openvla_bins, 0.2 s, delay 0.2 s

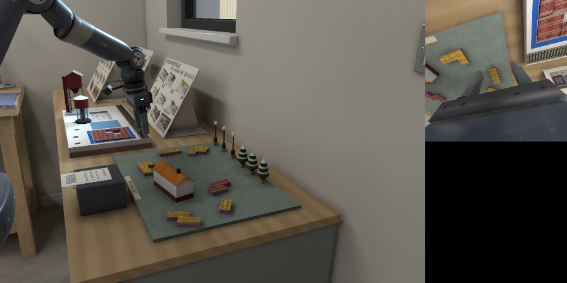R -229 -46 1166, 10 92 38, -45 -30 84, 65. Base. Camera 452, 1 -94 -33

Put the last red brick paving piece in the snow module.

159 138 100 126 123 130 151 128 128 128
